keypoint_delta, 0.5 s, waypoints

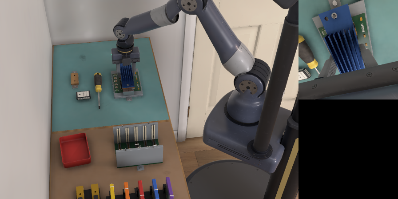R -95 1185 1406, -1 100 0, 99 1 14, 50. Base. Camera 1245, 0 69 72, 100 0 0

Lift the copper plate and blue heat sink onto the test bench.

R495474534509501501490501499
